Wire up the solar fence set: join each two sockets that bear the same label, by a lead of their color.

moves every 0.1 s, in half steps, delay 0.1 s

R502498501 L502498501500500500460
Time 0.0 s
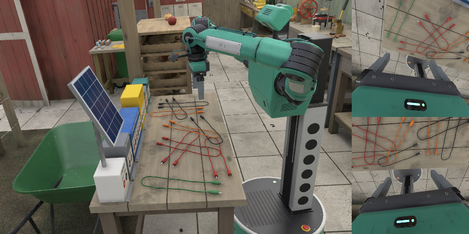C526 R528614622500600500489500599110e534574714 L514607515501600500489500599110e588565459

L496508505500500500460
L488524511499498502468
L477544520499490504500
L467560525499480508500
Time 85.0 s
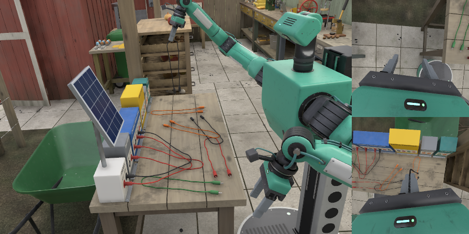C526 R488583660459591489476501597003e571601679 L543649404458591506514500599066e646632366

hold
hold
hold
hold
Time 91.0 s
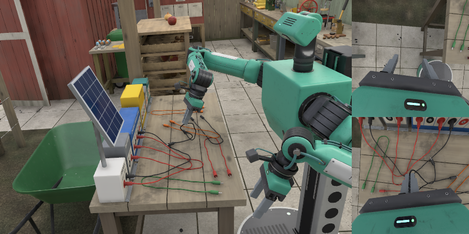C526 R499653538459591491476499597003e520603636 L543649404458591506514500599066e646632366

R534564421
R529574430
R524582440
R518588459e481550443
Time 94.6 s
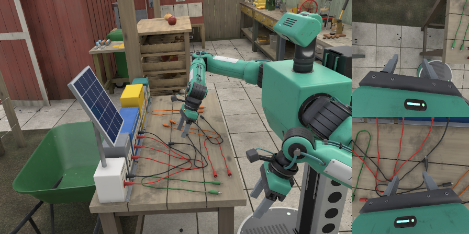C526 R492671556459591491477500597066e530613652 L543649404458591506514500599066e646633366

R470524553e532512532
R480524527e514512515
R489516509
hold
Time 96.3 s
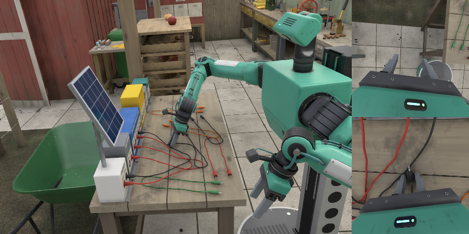C526 R480693567458590492482500598026e534622656 L543649404458591506514500599066e646633366

R501498503500500500474
hold
hold
hold
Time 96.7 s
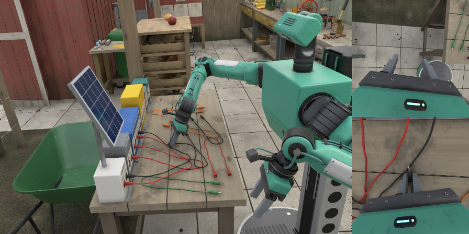C526 R480693567458591492482500598014e534622656 L543649404458591506514500599066e646633366

R508494503
R518484504
R522466505
R513444504
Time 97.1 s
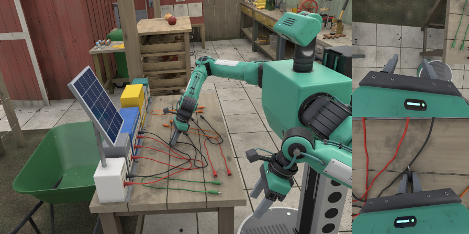C526 R482691567458590492482500598014e535622657 L543649404458591506514500599066e646633366

R504426501
R499412497e502460501 Le498496499
R492416485e488460485
R482430467e472466470
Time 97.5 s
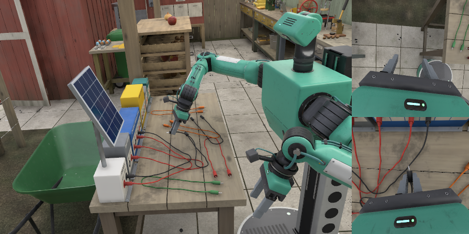C526 R482674567458590492482501598014e536616659 L543649404458591506514500599066e646633366

R470450450
R465462440
R468474443
R478482459
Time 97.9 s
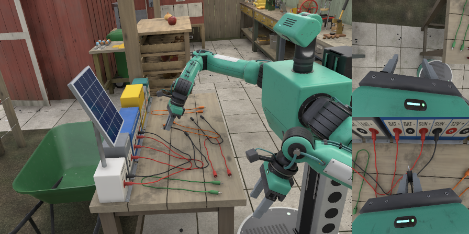C526 R476665555459591492482500598014e529610650 L543649404458591506514500599066e645633366

R488488479
R496494492
hold
hold
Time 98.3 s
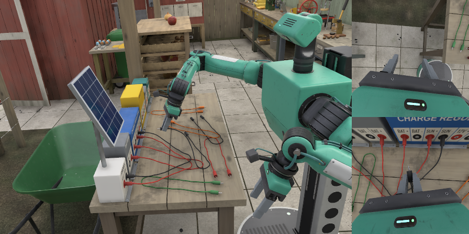C526 R473663551458591492482500598014e524609644 L543649404458591506514500599066e645633366

hold
R499502485
R497506465
R494512441502502501500
R492516422500506500500e454496422
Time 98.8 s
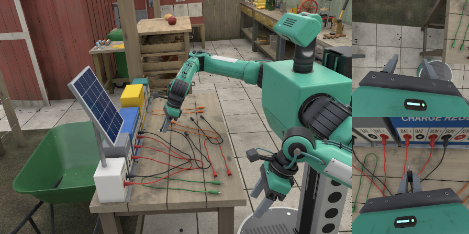C526 R473663547458591492482500598014e522610641 L543649404458591506514500599066e646633366

R490516408500510500500
R489516406499514502500
R489520406499514502500
R484520408499514502500
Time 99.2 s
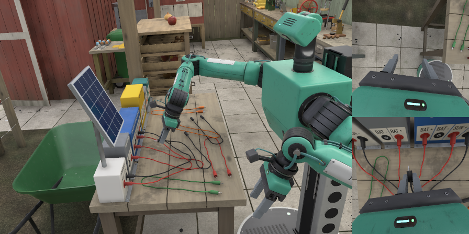C526 R471667529458591496489500599014e512610622 L543649404458591506514500599066e646633366

R477526423498514499500e475514410
R465530440498512499500
R452536467499508502500
R444538492499506502500
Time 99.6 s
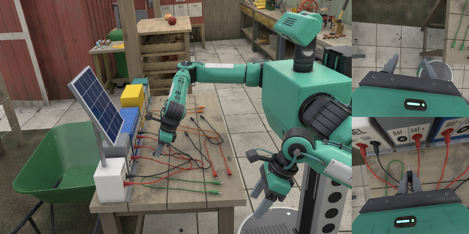C526 R465673511458591500499500600014e507613602 L543649403458591506514500599066e646632366

R446528505
R454514506
R469502505
R482498503
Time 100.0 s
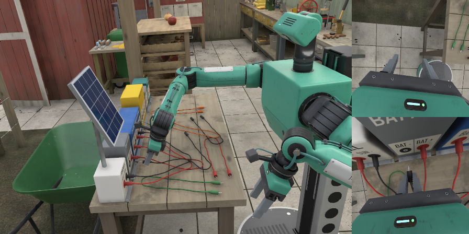C526 R454680510458591501502500600014e506618597 L543649404458591506514500599066e646632366

R493498502
R497498503500502500500
hold
hold
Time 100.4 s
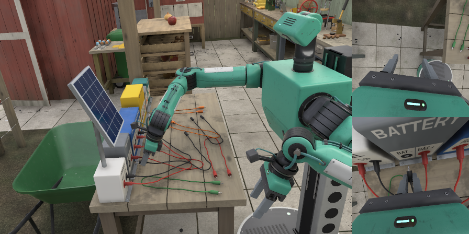C526 R451680510458591501502500600014e506618597 L543649404458591506514500599066e646632366

hold
R497500501499500496500
R489500501499500489500
R485500501500502487500
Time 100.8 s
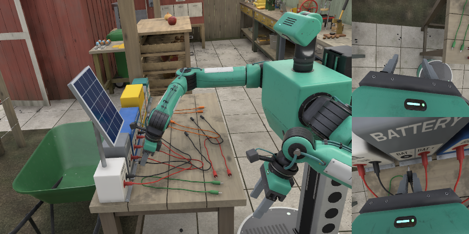C526 R450680510460592501502500600014e506618596 L543649404458591506514500599066e646632366

R487500502499502489500
R487500502500502494500
R487498502499500496500
R487496502
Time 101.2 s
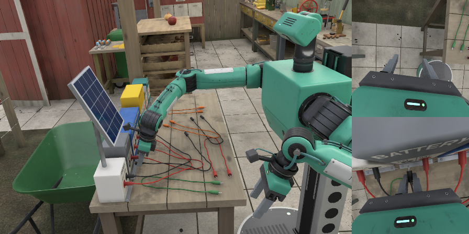C526 R447680510466594501503500600014e505619593 L543649404458591506514500599066e646632366

R484498503
R484498503
R484498503
R484498505
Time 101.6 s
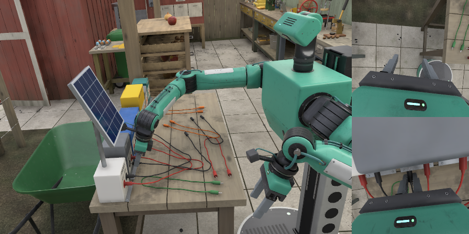C526 R444680510467595501503500600014e505620592 L543649404458591506514500599066e646632366

R482498504
R480498504
R475498505
R477500505
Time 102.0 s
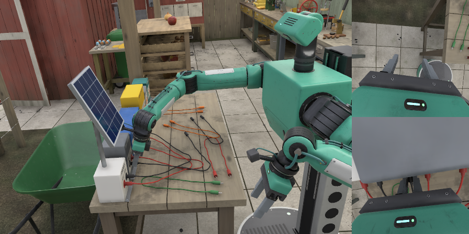C526 R442680510469595501503500600014e505621590 L544649404458591506514500599066e646632366

hold
hold
R496500505
R504500506
R507498504
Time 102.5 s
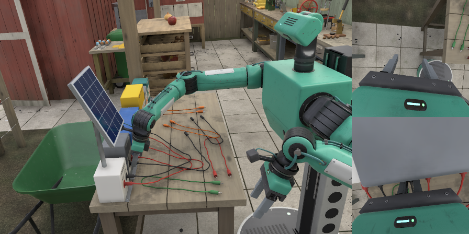C526 R441680510468595501503500600014e505621589 L543649404458591506514500599066e646632366

R507498504
hold
hold
R503496503500500500500
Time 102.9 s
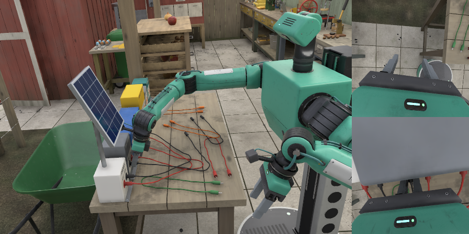C526 R441680510467594501503500600014e505621591 L543649403458591506514500599066e646632366

hold
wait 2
R503496503500500500516
hold
hold
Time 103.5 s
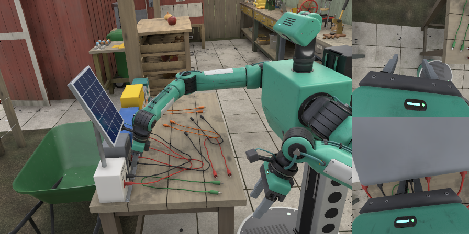C526 R441680510467594500502500600026e505621591 L543649404458591506514500599066e646632366

hold
R504498501
R513486504502502501500
R527470513
